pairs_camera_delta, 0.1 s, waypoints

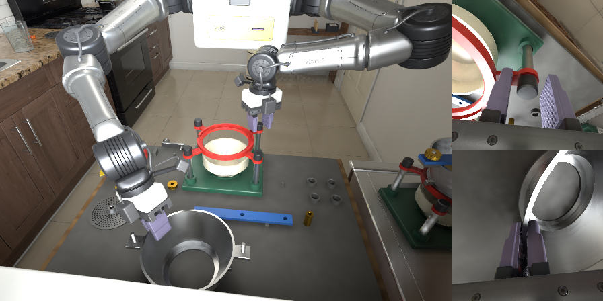R -136 160 552, 30 87 39, 74 4 -67, 5. L 95 -76 767, 0 79 61, 92 -24 31, 34. Base. Camera 549, 0 -79 -61

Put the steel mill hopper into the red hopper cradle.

R: position x=+0 y=-4 z=-2 rotation rx=+0.4 ry=-0.6 rz=+0.3 grip=-5 | L: position x=+2 y=-13 z=-16 rotation rx=-0.2 ry=+0.4 rz=+0.3 | base forward=+0 left=+0 turn_left=+0.0
